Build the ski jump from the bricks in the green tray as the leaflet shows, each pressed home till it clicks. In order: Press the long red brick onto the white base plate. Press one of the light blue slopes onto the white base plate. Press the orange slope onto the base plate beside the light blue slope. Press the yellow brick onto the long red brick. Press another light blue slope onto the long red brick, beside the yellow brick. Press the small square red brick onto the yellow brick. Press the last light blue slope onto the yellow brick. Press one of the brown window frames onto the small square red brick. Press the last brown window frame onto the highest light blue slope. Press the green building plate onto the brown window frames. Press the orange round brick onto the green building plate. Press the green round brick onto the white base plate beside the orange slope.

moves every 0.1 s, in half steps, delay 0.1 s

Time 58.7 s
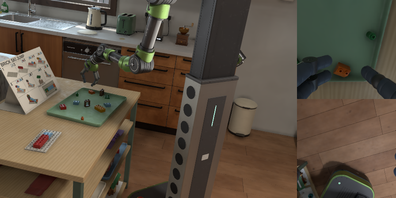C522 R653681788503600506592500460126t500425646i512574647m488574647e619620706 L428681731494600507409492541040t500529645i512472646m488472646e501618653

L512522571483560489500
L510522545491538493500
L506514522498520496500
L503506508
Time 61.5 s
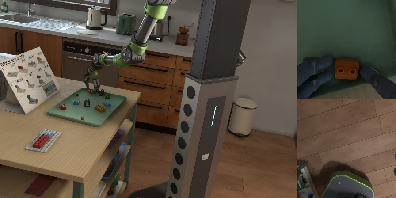C522 R653681788503600506592500460126t500425646i512574647m488574647e619620706 L429699741500600500424500564036t500527646i512473647m488474647e492612666

Lt500497500i500503500m500503500
Lt500498499i500502499m500503499
Lt500489497i500509498m500509498
Lt500480492i500515495m500516495
Lt500477490i500518494m500518493
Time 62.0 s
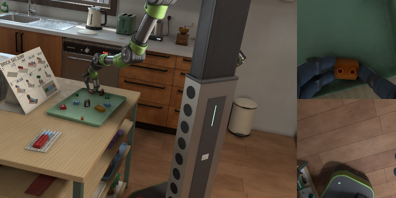C522 R653681788503600506592500460126t500425646i512574647m488574647e619620706 L429699741500600500424500564027t500522645i512478646m488478647e492612666

hold
Li500518494m500519493
Lt500480492i500519494
hold
hold
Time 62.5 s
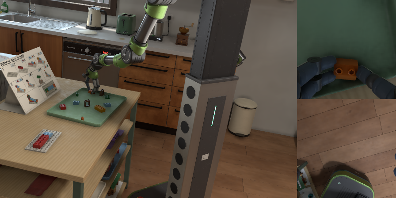C522 R653681788503600506592500460126t500425646i512574647m488574647e619620706 L429699741500600500424500564025t500520644i512478646m488478646e492612666

L500476498
L499452492502498502500
L497430468506486505500
L493426436515470511500
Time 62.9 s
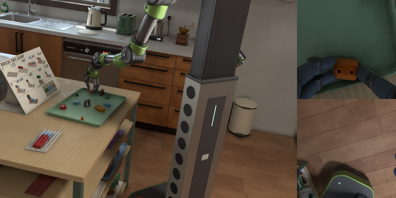C522 R653681788503600506592500460126t500425646i512574647m488574647e619620706 L429695741500600500423499564025t500520644i512478646m488478646e494613663

L490438401530448520500
L487456377543432528500
L486476365551420532500
L484486361553412528500
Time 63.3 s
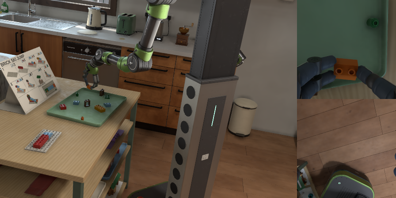C522 R653681788503600506592500460126t500425646i512574647m488574647e619620706 L427686727487598514410483539025t500520644i512478646m488478646e508620644

L482494363546406516500
L480496363536400503500
L478498363529396489500
L476500362522394480500
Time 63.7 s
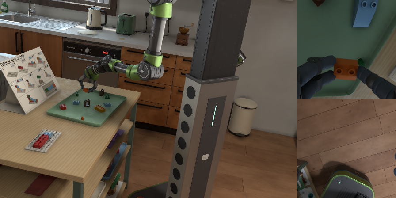C522 R653681788503600507592500460126t500425646i512574647m488574647e619620706 L425684708470592526405471493025t500520644i512478646m488478646e517621634

L476500362513398469500
L476502364504402457500
L474508366495408444500
L475516370491414439500
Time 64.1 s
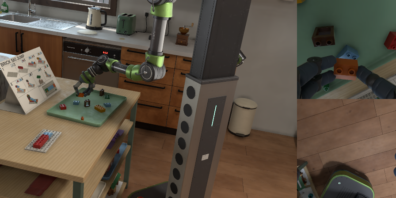C522 R653681788503600506592500460126t500425646i512574647m488574647e619620706 L422684687471594518421487441025t500520644i512478646m488478646e518621633

L478530383489426443500
L482542401492440455500
L488550433493460470500
L495552460
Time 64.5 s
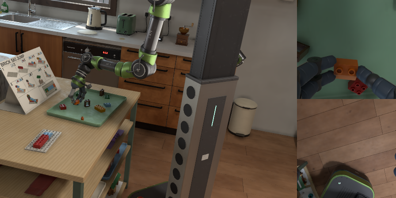C522 R653681788503600506592500460126t500425646i512574647m488574647e619620706 L419689668495600507451504413025t500520644i512478646m488478646e506620639

L501544484497490494500
L501534494
L502524498
L500518498
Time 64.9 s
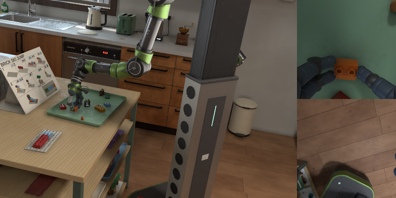C522 R653681788503600507592500460126t500425646i512574647m488574647e619620706 L418697663501600505460505408025t500520644i512478646m488478646e500619641

L500512498
L500508498t500485495i500515495m500515495
Lt500495499i500505499m500505499
Lt500501500i500499500m500499500
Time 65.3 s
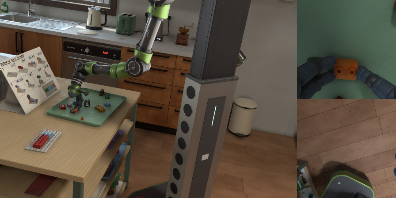C522 R653681788503600506592500460126t500425646i512574647m488574647e619620706 L418699663501600505460505408026t500521644i512478646m488478646e500619641

Lt500502500i500498500m500498500
Lt500503500i500497500m500497500
Lt500503500i500496500m500496500
Lt500507500i500494500m500494500
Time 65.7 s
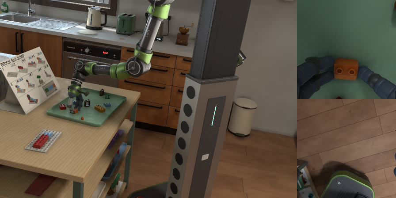C522 R653681788503600506592500460126t500425646i512574647m488574647e619620706 L418699663501600505460505408033t500524645i512474647m488475647e500619641

hold
Lt500505501
Lt500503501m500498500
hold
hold
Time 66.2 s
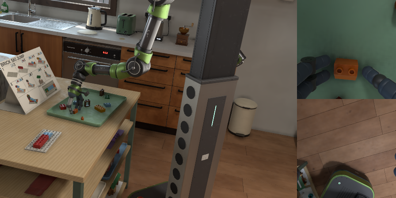C522 R653681788503600506592500460126t500425646i512574647m488574647e619620706 L418699663501600505460505408044t500531646i512470647m488470647e500619641

L500478498500496500500
L500460498502488502500
L502458498505460510500
L504468498510432519500
L506480497515410529500
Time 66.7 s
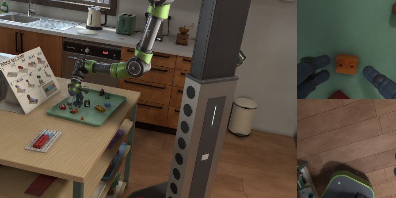C522 R653681788503600506592500460126t500425646i512574647m488574647e619620706 L418695663499600506466505406045t500531646i512470647m488470647e501619640

L506486497521400532500
L504490498525398532500
L504490496530396528500
L504490496536396521500
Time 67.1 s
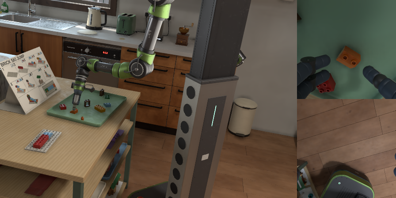C522 R653681788503600506592500460126t500425646i512574647m488574647e619620706 L418692663479597510514513402045t500531646i512470647m488470647e505620639

L504492496539396513500
L502492498540396503500
L500490498542396494500
L500490498541396488500
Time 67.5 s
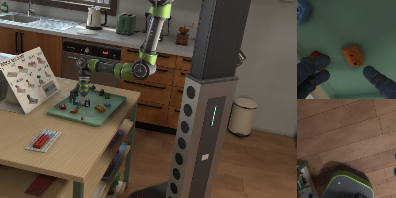C522 R653681788503600506592500460126t500425646i512574647m488574647e619620706 L418690663462592512566536434045t500531646i512470647m488470647e507621637

L500490498543396484500
L500490496541396482500
L500490496540396480500
L500490498534396475500
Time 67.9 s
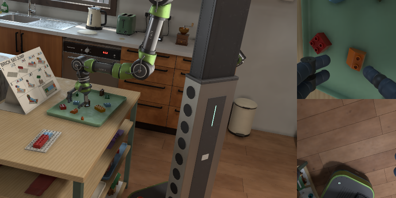C522 R653681788503600506592500460126t500425646i512574647m488574647e619620706 L418689663462592512590540482045t500531646i512470647m488470647e506620636

L498490498529398467500
L498490500523398460500
L498490500516398454500
L496488500510398453500
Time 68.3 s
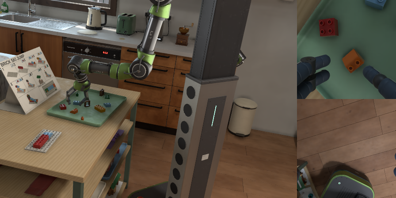C522 R653681788503600507592500460126t500425646i512574647m488574647e619620706 L418688663471595508589524540045t500531646i512470647m488470647e503620635

L498488500504400453500
L498484500501410460500
L500480500499424470500
L500484500498448482500
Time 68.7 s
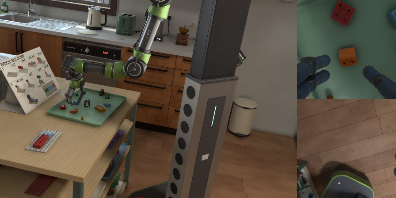C522 R653681788503600506592500460126t500425646i512574647m488574647e619620706 L418686663492600502558503582045t500531646i512470647m488470647e497619636

hold
L502496498
hold
hold
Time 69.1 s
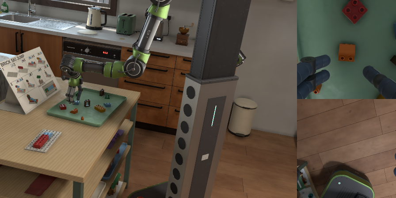C522 R653681788503600507592500460126t500425646i512574647m488574647e619620706 L418684663500600500538500592045t500531646i512470647m488470647e496619635

hold
L502522498
L502546498
L502562498
L502564498
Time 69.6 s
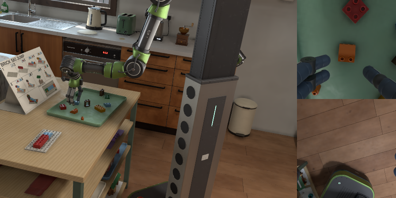C522 R653681788503600507592500460126t500425646i512574647m488574647e619620706 L418687663500600500538500593045t500531646i512470647m488470647e496619635

L502554498
L502542498t500499500
L500528498t500494499i500504499m500504499
L500520498t500498500i500502500m500502500
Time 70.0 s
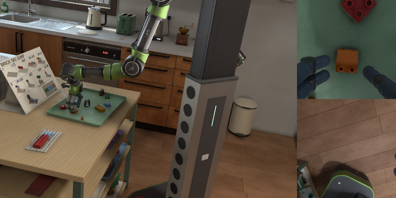C522 R653681788503600506592500460126t500425646i512574647m488574647e619620706 L418697663500600500538500593044t500531646i512470647m488470647e494618636

Lt500493498i500506499m500506499
Lt500501500i500500501m500501500
hold
Lt500498501i500503501m500503501
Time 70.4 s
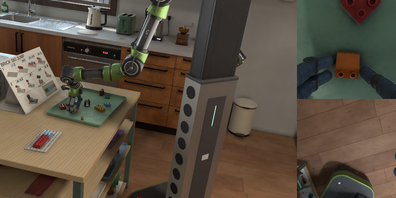C522 R653681788503600507592500460126t500425646i512574647m488574647e619620706 L418699663500600500538500592038t500528645i512473647m488473646e493618636

Lt500493501i500507500m500506501
Lt500494499i500506499m500504500
Lt500498500m500503500
Lt500496499i500504499m500504499
Lt500487496i500510497m500511497
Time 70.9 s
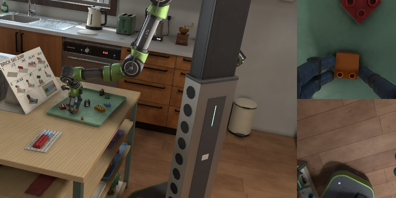C522 R653681788503600507592500460126t500425646i512574647m488574647e619620706 L418699663500600500538500592030t500523645i512477647m488477647e493618636

Lt500478492i500516495m500517495
Lt500476490i500518494m500519493
Li500519493
Lt500478491m500519493
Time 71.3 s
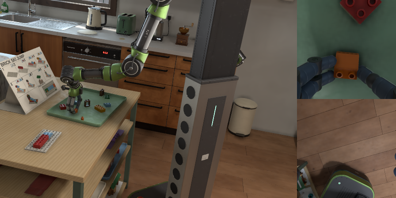C522 R653681788503600507592500460126t500425646i512574647m488574647e619620706 L418699663500600500538500592026t500521645i512478646m488478647e493618636

Lt500479491
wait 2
L502476496500498500500
L499452488500492504500
L493434464505472516500
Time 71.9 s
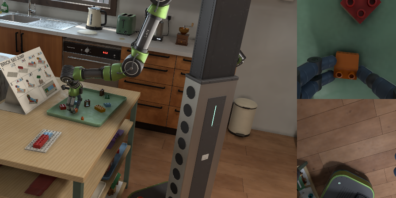C522 R653681788503600506592500460126t500425646i512574647m488574647e619620706 L418697663500600500538500593026t500521644i512478646m488478647e494618636

L487428437513450531500
L485442413518430547500
L482456401523418554500
L479472393524408548500
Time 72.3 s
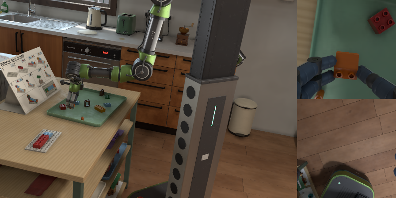C522 R653681788503600507592500460126t500425646i512574647m488574647e619620706 L416688654483598504512498599026t500521644i512478646m488478647e506621633

L475484390527400538500
L470492388528394524500
L468498388529392512500
L466500388528392496500
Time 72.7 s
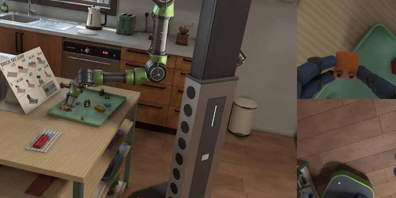C522 R653681788503600506592500460126t500425646i512574647m488574647e619620706 L411684635462592502455480587026t500521644i512478646m488478647e523621634

L466502388528394480500
L463502391525400462500
L461506393522406450500
L461510395517414444500
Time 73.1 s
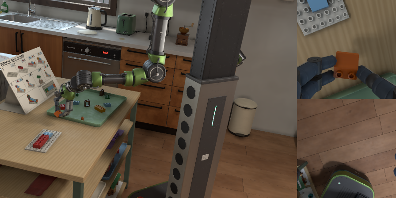C522 R653681788503600506592500460126t500425646i512574647m488574647e619620706 L407685620474596498418479553026t500521644i512478646m488478647e520621633

L463518399514426449500
L473526420509446463500
L483532445504466478500
L494526472
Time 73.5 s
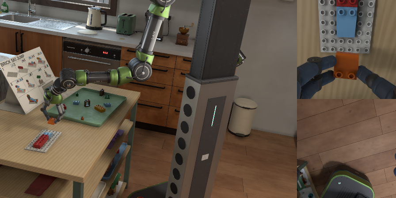C522 R653681788503600507592500460126t500425646i512574647m488574647e619620706 L402688605500600501402500517026t500521644i512478646m488478647e502620628

L499516488
hold
hold
hold
